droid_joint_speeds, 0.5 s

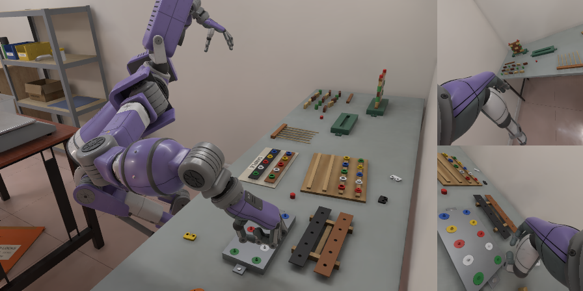R joints 149 114 -98 81 91 -67 -21, 327 -681 66, 0 0 -100, 97 -25 0, 6, tips 18 32 106, 18 62 108, 6 44 74, -10 40 66. L joints 52 101 31 118 103 -94 33, 391 349 309, 0 0 -100, -100 0 0, 96, tips 15 12 123, 21 -106 124, 4 -106 125, -13 -107 122. Torso joints 264. Camera 202 -1178 541, 9 90 -43, 99 -13 -6

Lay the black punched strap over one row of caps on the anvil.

[-0.21, -0.30, -0.06, 0.29, -0.50, 0.19, 1.23, 0.76, -0.002, -0.019, 0.000, -0.004, 0.017, 0.000, 0.000, 0.000, 0.000, 0.000, 0.000, 0.000, 0.00, 0.00, 0.00, 0.00, 0.00, 0.00, 0.00, 0.00, 0.000, 0.000, 0.000, 0.000, 0.000, 0.000, 0.000, 0.000, 0.000, 0.000, 0.000, 0.000, 0.000]
